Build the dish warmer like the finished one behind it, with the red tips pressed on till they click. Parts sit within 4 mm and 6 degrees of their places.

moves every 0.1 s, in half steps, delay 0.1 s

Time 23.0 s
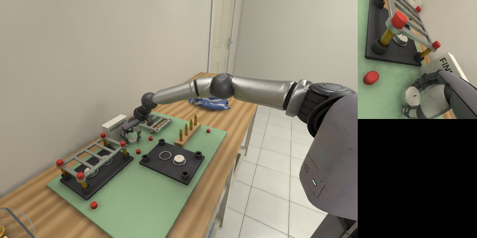C531 R445618404500600500401500487033t512515605i520561605m505561606r491534555e538554395

Rt501507499i499498499m500498498r500500499
Rt501510499r500500497
R501498499i500497500m500497499
hold
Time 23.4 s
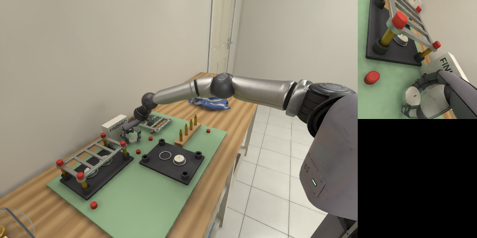C531 R445618404500600500401500487032t513516604i520561605m505561605r491534553e538554395

Rt500507499m500495500r500500498
R507490493i499496499m500495499r500500498
R518476487e522480528
R538464473r500501498e545456545
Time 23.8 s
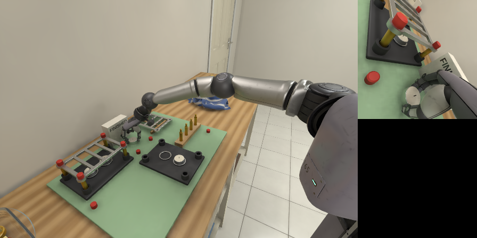C531 R445617403500600500401500487032t513516605i520561605m505560606r491534551e538554395

R564460456e562438557
R587466440e575420556
R602474430500498500500
R608478424m500496499r500501499
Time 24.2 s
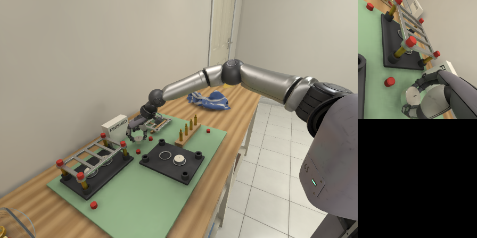C531 R455612397500600501401500487032t513516605i520561605m505560605r491535549e547545403

R609482423
R605486424e562450523
R598490431
R579500444499500499500
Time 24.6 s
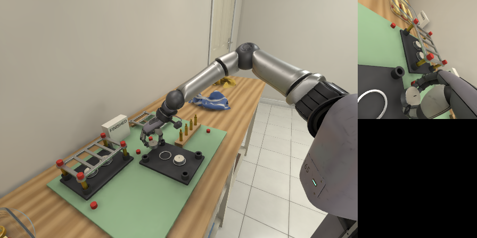C531 R473609384499600501401499486032t513516605i520561605m505560605r491536548e558532408

R560512458
R537516472
R518512485
hold
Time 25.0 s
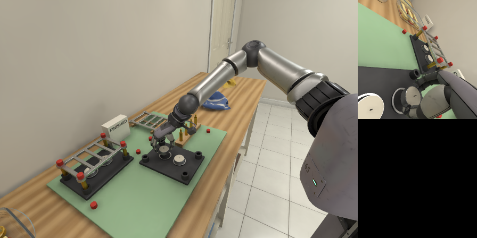C531 R482610378499600500401499486032t513516605i520561605m505560605r491536548e564531411

hold
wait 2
R500502497
R500506497
R501510499
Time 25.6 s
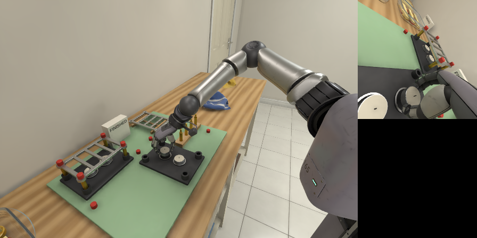C531 R483611377500600500401500486032t513516605i520561605m505560605r491536548e565532411

R501512499
R501514499
R501514499
R500514497t499507499i500497500
